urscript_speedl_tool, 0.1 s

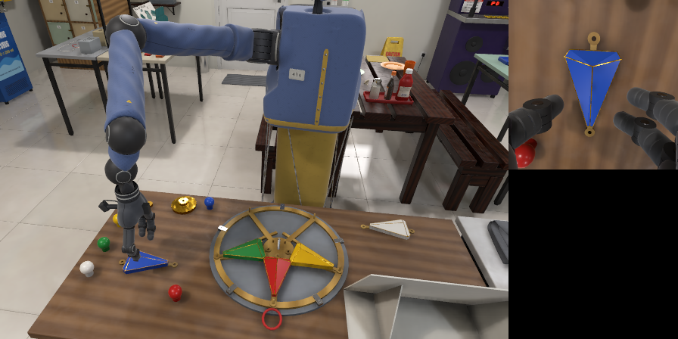R -326 740 676, 0 100 -1, 7 1 100, 62, tips 0 -44 177, 15 46 178, -15 34 178. Base. Camera 830, 1 57 82, 100 -1 0

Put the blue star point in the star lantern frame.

speedl(in_tool([-0.009, 0.001, 0.091, 0.00, -0.02, -0.05]), a=5)
rq_move(151)
set_thumb([0.000, 0.000, 0.000])
set_index([0.000, 0.000, 0.000])
set_middle([0.000, 0.000, 0.000])
set_base([0.000, 0.000, 0.01])
